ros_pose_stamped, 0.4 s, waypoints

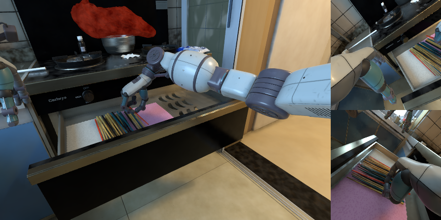R 920 -89 45, 1 13 -99, 4 99 13, 0, tips 24 47 133, 28 68 136, 9 56 79. L 825 252 209, 0 0 -100, -100 0 0, 119, tips 21 13 152, 30 -130 154, 6 -130 154. Camera 268 90 403, 79 -40 -47, -48 -88 -5
right_pose: {position: {x: 0.9203, y: -0.0895, z: 0.0450}, orientation: {x: 0.020, y: 0.998, z: 0.064, w: 0.003}}
right_gripper: {position: 0.0000}
right_thumb: {thumb_x: 0.0241, thumb_y: 0.0468, thumb_z: 0.1330}
right_index: {index_x: 0.0278, index_y: 0.0678, index_z: 0.1358}
right_middle: {middle_x: 0.0086, middle_y: 0.0557, middle_z: 0.0794}
left_pose: {position: {x: 0.8252, y: 0.2522, z: 0.2090}, orientation: {x: 0.707, y: -0.707, z: 0.000, w: 0.000}}
left_gripper: {position: 0.1190}
left_thumb: {thumb_x: 0.0213, thumb_y: 0.0135, thumb_z: 0.1519}
left_index: {index_x: 0.0300, index_y: -0.1296, index_z: 0.1536}
left_middle: {middle_x: 0.0058, middle_y: -0.1301, middle_z: 0.1545}

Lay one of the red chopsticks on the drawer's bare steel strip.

right_pose: {position: {x: 0.9195, y: -0.2424, z: 0.0493}, orientation: {x: 0.038, y: 0.999, z: 0.018, w: 0.000}}
right_gripper: {position: 0.0001}
right_thumb: {thumb_x: 0.0254, thumb_y: 0.0547, thumb_z: 0.1290}
right_index: {index_x: 0.0292, index_y: 0.0597, index_z: 0.1308}
right_middle: {middle_x: 0.0085, middle_y: 0.0557, middle_z: 0.0801}
left_pose: {position: {x: 0.8251, y: 0.2520, z: 0.2092}, orientation: {x: 0.707, y: -0.707, z: 0.000, w: 0.000}}
